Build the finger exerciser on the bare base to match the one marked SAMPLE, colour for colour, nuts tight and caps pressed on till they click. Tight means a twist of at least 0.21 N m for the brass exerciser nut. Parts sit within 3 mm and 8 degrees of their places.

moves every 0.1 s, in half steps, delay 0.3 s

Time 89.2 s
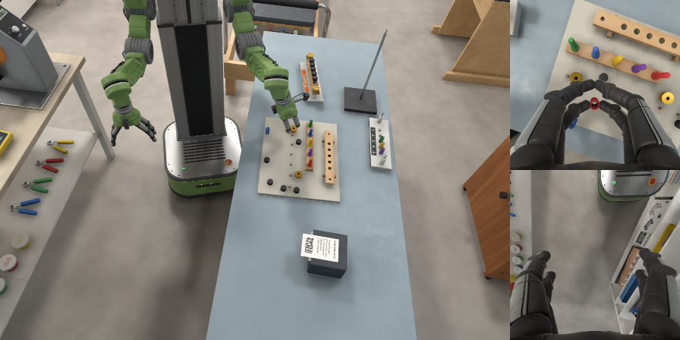C555 R402773476500600500598500518126t518426647i518574647m482574647r482426647e403731550 L554763488533594507518501402000t518506646i518493646m482486646r482514647e509724554

L607492485498534499500e550484477
L608492492498534499500e551482483
L608494499497534498500e553482488
L607494505497534498500
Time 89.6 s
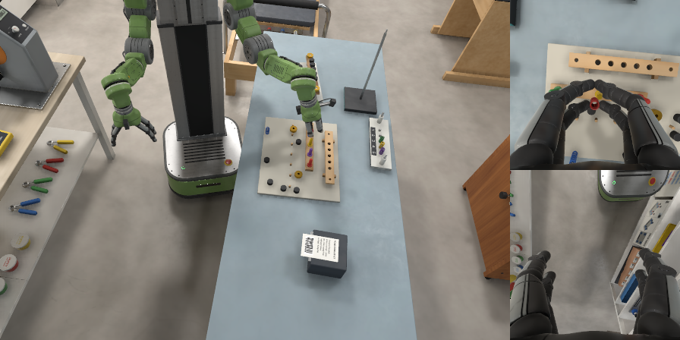C555 R403773476500600500598500518126t518426647i518574647m482574647r482426647e403731550 L576762482533594499494501400000t518506646i518493646m482486646r482514647e519723548

L606492512497534498500
L607492519499534497500
L607492526499534497500
L604494531498532499500
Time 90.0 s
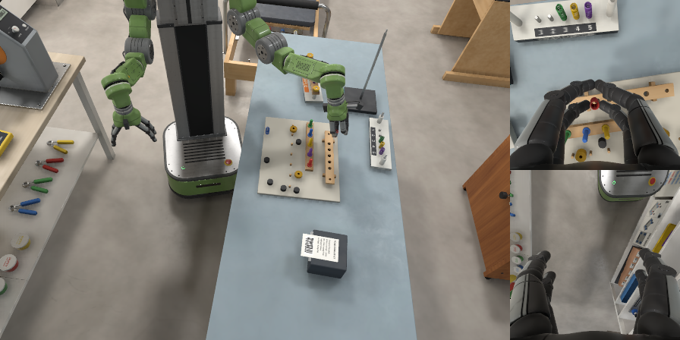C555 R403773476500600500598500518126t518426647i518574647m482574647r482426647e403731550 L602761481531594489467500406000t518506646i518493646m482486646r482514647e534717544

L603494533498532499500
L602492535497532498500i500503499
L596492534497530498500
L579494526498524499500
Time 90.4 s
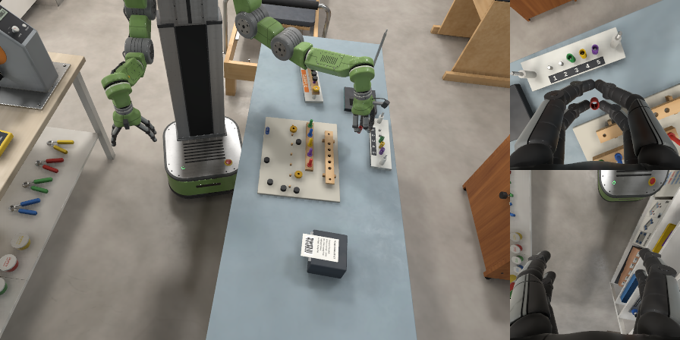C555 R403773476500600500598500518126t518426647i518574647m482574647r482426647e403731550 L625760486528594482445500417000t518506646i518493646m482486646r482514647e549710544

L556494518499518497500
L526496510499510497500
L506496506
hold
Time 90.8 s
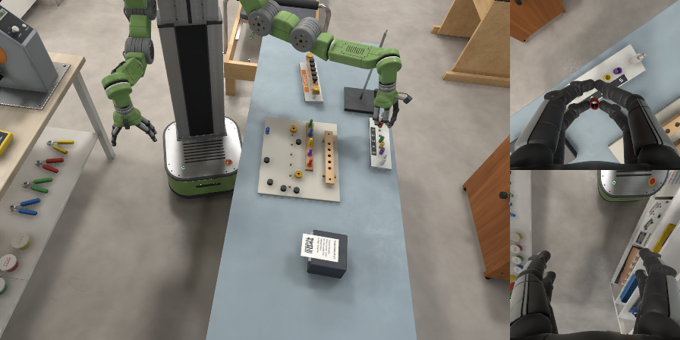C555 R403772476500600500598500518126t518426647i518574647m482574647r482426647e403731550 L643759492524594477430500428000t518506646i518493646m482486646r482514647e561702545

hold
hold
hold
hold
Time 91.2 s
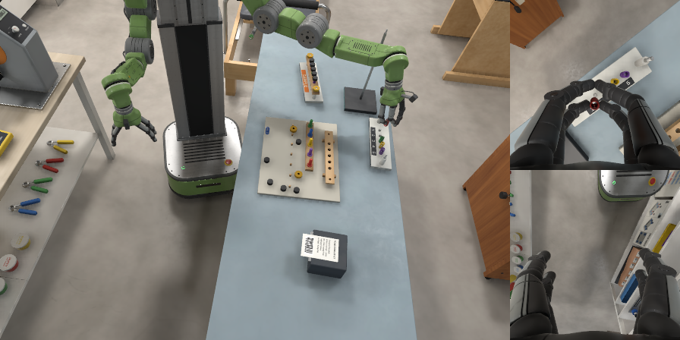C555 R403773476500600500598500518126t518426647i518574647m482574647r482426647e403731550 L647759493524594475427500431000t518506646i518493646m482486646r482514647e564699546

L497498501
hold
hold
hold
hold
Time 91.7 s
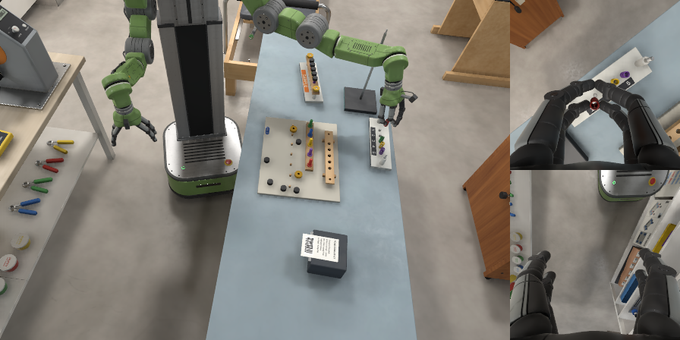C555 R403772476500600500598500518126t518426647i518574647m482574647r482426647e403731550 L647759493524594475427500431000t518506646i518493646m482486646r482514647e564699546

hold
L497496501
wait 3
L496516502
L496536500
L496548500
L497550501
L498542503
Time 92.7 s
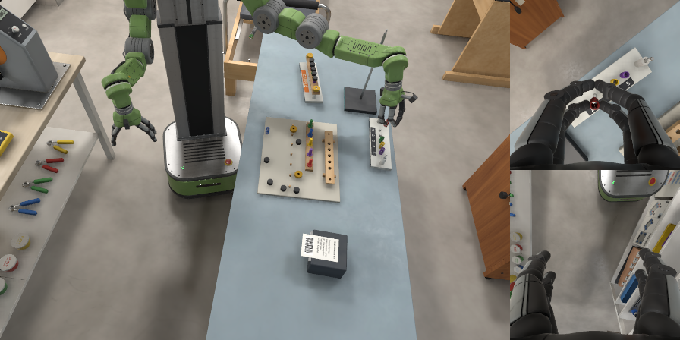C555 R403772476500600500598500518126t518426647i518574647m482574647r482426647e403731550 L647760493524594475427500431000t518506646i518493646m482486646r482514647e564700545

L499528502
L497520501
L496518502
L496508502
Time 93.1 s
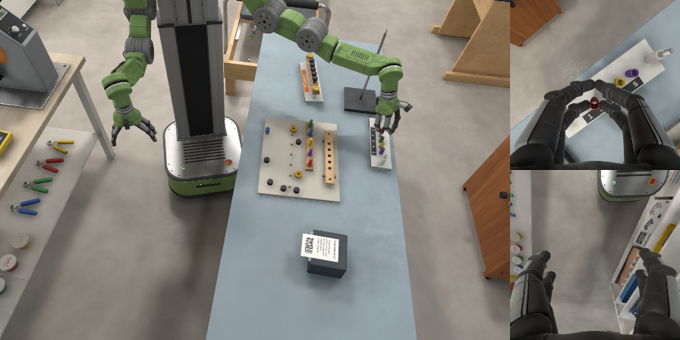C555 R403773476500600500598500518126t518426647i518574647m482574647r482426647e403731550 L647771492523594475427500431000t518506646i518493646m482486646r482514647e565703545

hold
hold
hold
Lt500499499i500502499m500504499r500496498
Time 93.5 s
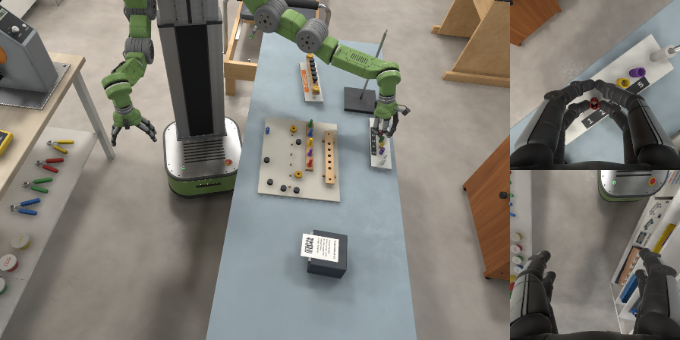C555 R403772476500600500598500518126t518426647i518574647m482574647r482426647e403731550 L647775492524594475427500431000t518506646i518493646m482486646r482514647e565704545

Lt500505500i500496500m500500499r500500499
Lt500512500i500490500m500496500r500505500
Lt500513500i500488500m500495500r500506500
Li500490501m500495501
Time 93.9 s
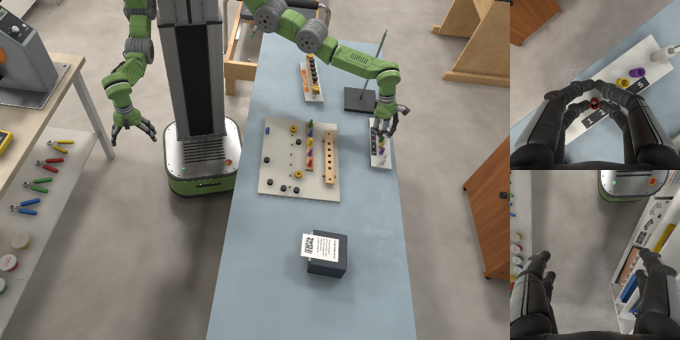C555 R403772476500600500598500518126t518426647i518574647m482574647r482426647e403731550 L647775492524594475427500431000t518507646i518492646m482485646r482514646e565704545

Lt500504500
hold
hold
L497482501
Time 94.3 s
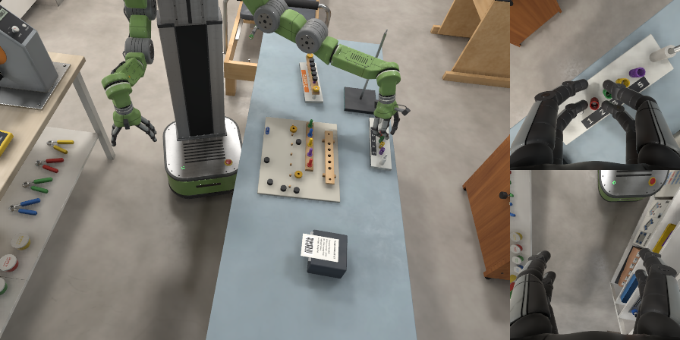C555 R403772476500600500598500518126t518426647i518574647m482574647r482426647e403731550 L647775492524594475427500431022t518519646i518481646m482481647r482519646e565704545

L497454501
L497426501
L498408503
L496400502
L497396501
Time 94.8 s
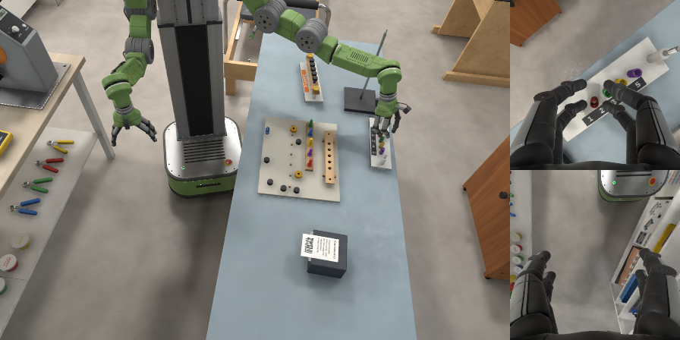C555 R403772476500600500598500518126t518426647i518574647m482574647r482426647e403731550 L647771492524594475427500431024t518520646i518480647m482480647r482520646e564704545

L491400495
L479408488500500500500
Re501502498 L457438474498500499500e475484491
L433484455495498497500
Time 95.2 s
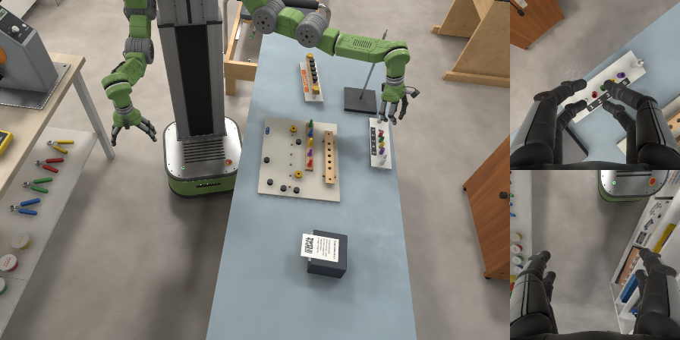C555 R403772476500600500598500518126t518426647i518574647m482574647r482426647e403731550 L647751492524594475427500431024t518520646i518480647m482480647r482520646e564697545

L413520446497494498500
L407532450502492501500
L404534455502490504500
L403534461502488504500
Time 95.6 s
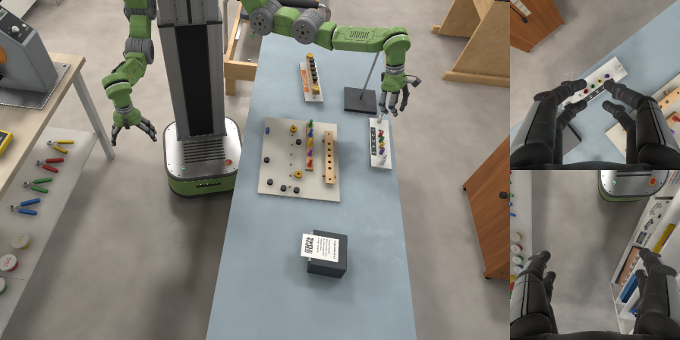C555 R403772476500600500598500518126t518426647i518574647m482574647r482426647e403731550 L638738486526593473428500431024t518520646i518480647m482480647r482520646e558696544

L401534464504488505500
L402532465504488505500
L399530468502488504500
L397528471502488504500
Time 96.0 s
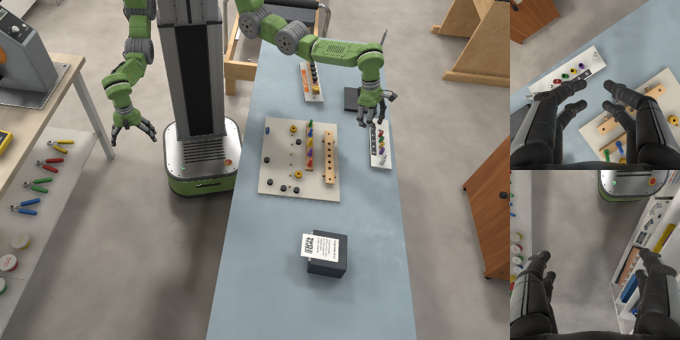C555 R403773476500600500598500518126t518426647i518574647m482574647r482426647e403731550 L618746476527593476433500426024t518520646i518480647m482480647r482520646e545706541

L395524475500490500500
L394522479498492496500
L393520483494494494500
L391518486495496493500
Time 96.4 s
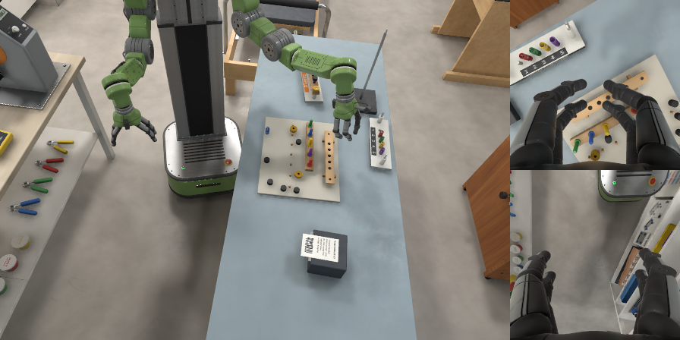C555 R403773476500600500598500518126t518426647i518574647m482574647r482426647e403731550 L596753469526594481440500420024t518520646i518480647m482480647r482520646e533712540

L391516494495494493500
L392516501493494492500
L394516516495494493500
L401518536499494497500
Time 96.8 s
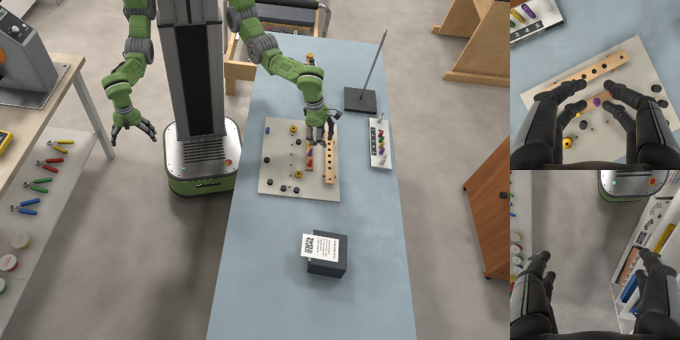C555 R403773476500600500598500518126t518426647i518574647m482574647r482426647e403731550 L573757465532592479444500417024t518520646i518480647m482480647r482520646e519720544

L415518557502494504500
L430520575504496509500
L441520588506496510500
L447520594507496511500
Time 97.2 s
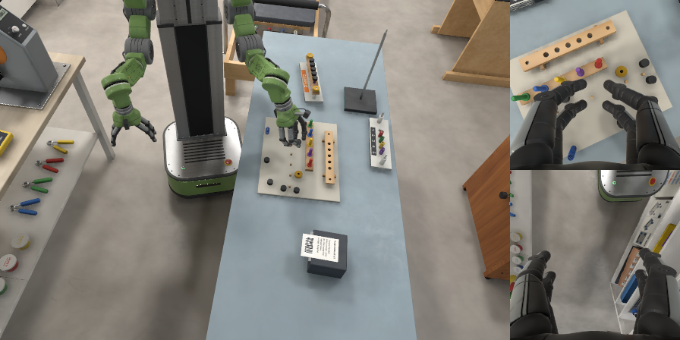C555 R403773476500600500598500518126t518426647i518574647m482574647r482426647e403731550 L551761468538590477448500414024t518520646i518480647m482480647r482520646e508726554

L458520582507496508500
Re500502500 L471524559505498507500e488496553
L485520535
L496512516
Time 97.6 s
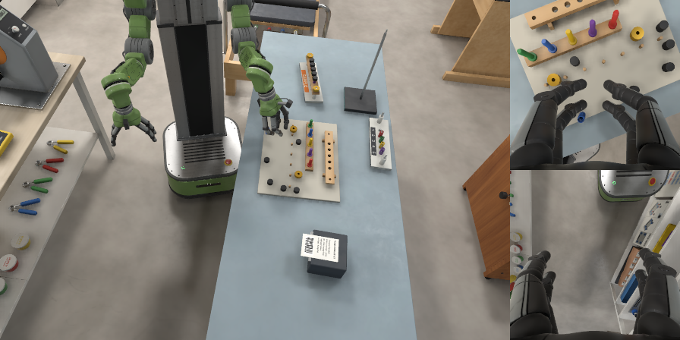C555 R403773476500600500598500518126t518426647i518574647m482574647r482426647e403731550 L537765486533592481451499413024t518520646i518480647m482480647r482520646e502729571

hold
hold
L499498502
hold
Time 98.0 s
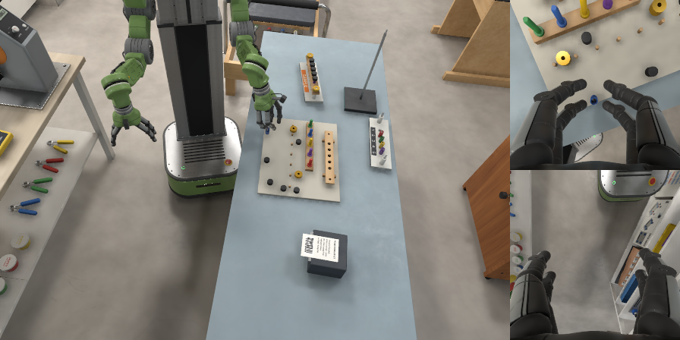C555 R403773476500600500598500518126t518426647i518574647m482574647r482426647e403732549 L533769495530594483452500412024t518520646i518480647m482480647r482520646e501729579

hold
hold
hold
L501500503
L503502502
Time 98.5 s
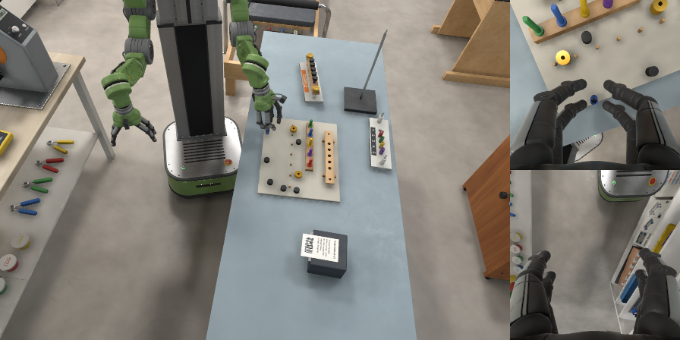C555 R403773476500600500598500518126t518426647i518574647m482574647r482426647e403732549 L533769495530594483452500412024t518520646i518480647m482480647r482520646e501729579

hold
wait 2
L498516503
L497534505500498500500
L498536503
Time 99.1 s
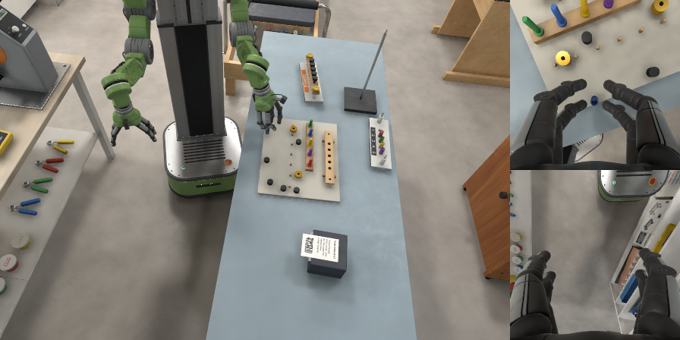C555 R403773476500600500598500518126t518426647i518574647m482574647r482426647e403732549 L533769495530594483452500412024t518520646i518480647m482480647r482520646e501729579

L499526502500500500500
L499514502
hold
hold
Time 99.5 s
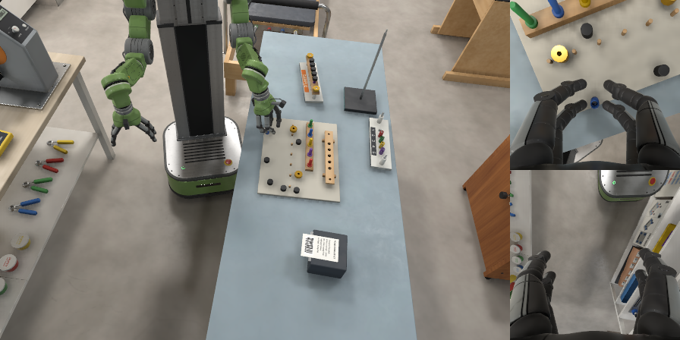C555 R403773476500600500598500518126t518426647i518574647m482574647r482426647e403732549 L533776495530594484453500412024t518520646i518480647m482480647r482520646e501731580

Lt500498501i500503500m500504500r500498501
Lt500496501i500506500m500506500r500495501
Lt500496500r500495500
Lt500494500i500506500m500506500r500494500
Lt500494500i500506500m500506500r500493500
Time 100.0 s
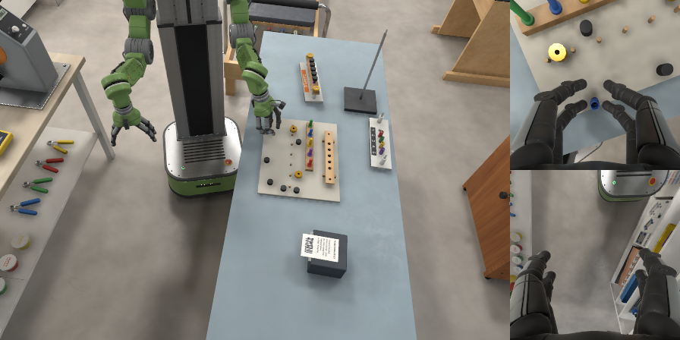C555 R403773476500600500598500518126t518426647i518574647m482574647r482426647e403732549 L533777495530594484452500412022t518519647i518481647m482481647r482519647e501731580

Lt500495500i500506500m500502500r500494500
Lt500494500i500506500m500501499r500499499
Lt500494500i500506500
Lt500495500i500505500
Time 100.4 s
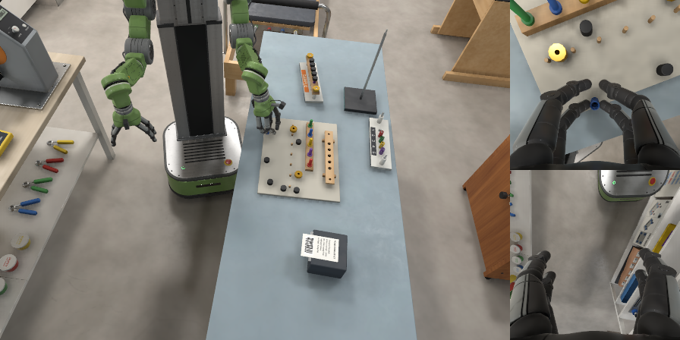C555 R403773476500600500598500518126t518426647i518574647m482574647r482426647e403732549 L532776495530594484452500412006t518511647i518489647m482486648r482514648e501731580

Lt500498499i500504498m500507498r500492498
Lt500495496i500510494m500513495r500485495
Lt500499498i500504497m500508498r500491498
Lr500492497
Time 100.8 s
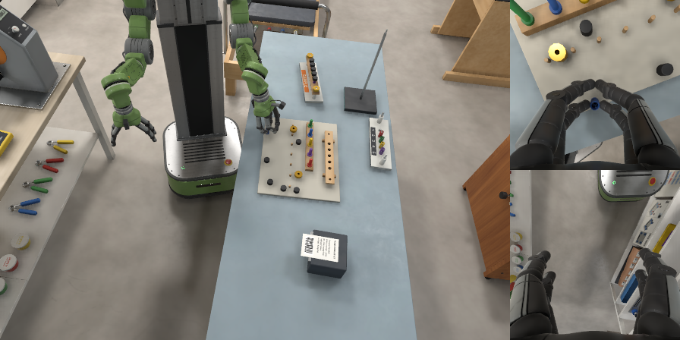C555 R403773476500600500598500518126t518426647i518574647m482574647r482426647e403732549 L533777495530594484452500412000t518507647i518493648m482486647r482515647e501731580

hold
Lt500498499m500508497r500492497
hold
L501494503
L501470503
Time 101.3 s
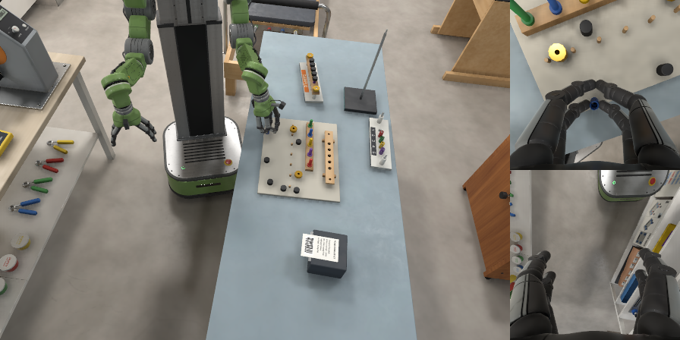C555 R403773476500600500598500518126t518426647i518574647m482574647r482426647e403732549 L533777495530594484452500412000t518507646i518494646m482486648r482513647e501731580

L501442498
L511424485
L522426469499500497500
L539454444494500490500
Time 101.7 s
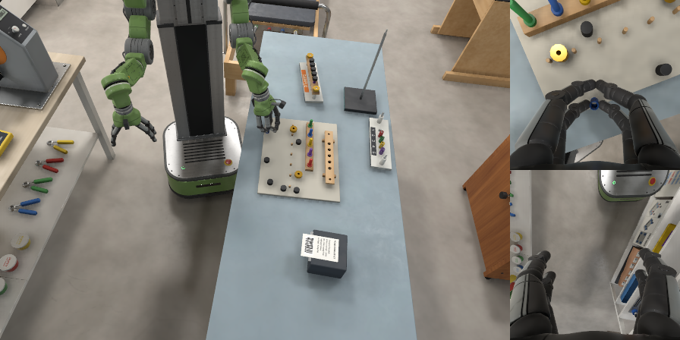C555 R403773476500600500598500518126t518426647i518574647m482574647r482426647e403732549 L533772495530594484452500412000t518507646i518494646m482486647r482513647e501729579

L550484423491502483500
L561500417490502481500
L568504421489502482500
L578502436492504486500
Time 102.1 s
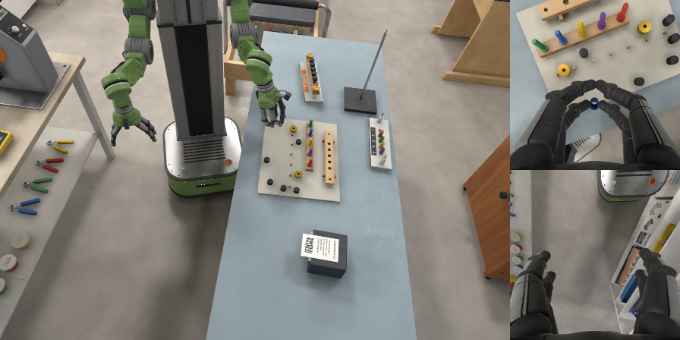C555 R402773476500600500598500518126t518426647i518574647m482574647r482426647e403732549 L539760486535592481452500412000t518507646i518494646m482486647r482513647e503726567

L588498451495506493500
L598492473500508504500
L608488492506512515500
L610484509510512519500
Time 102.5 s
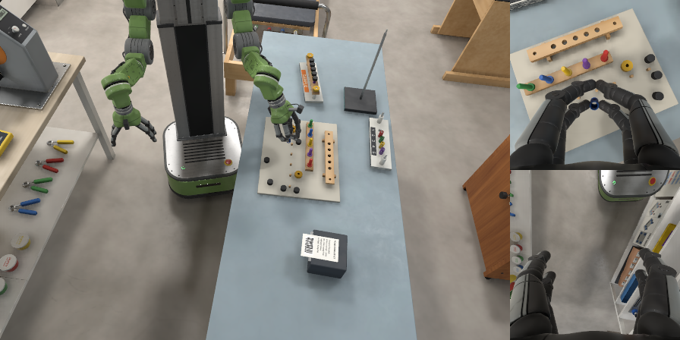C555 R403773475500600500598500518126t518426647i518574647m482574647r482426647e403732550 L552761471543587477451501413000t518507646i518494646m482486647r482513647e507727558

L607482519512512519500
L607482522511512518500
L606484523511510518500
L607488526510510515500
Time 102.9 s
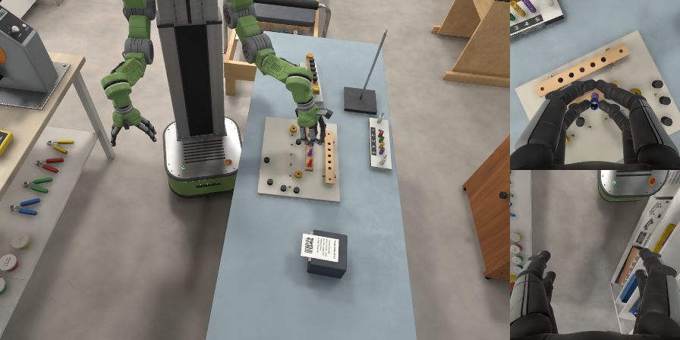C555 R403773476500600500598500518126t518426647i518574647m482574647r482426647e403732550 L577759468532592479444501417000t518507646i518494646m482486647r482513647e522719545

L606492528508508509500
L604500527506506506500
L602502528504506505500
L601504529504508505500
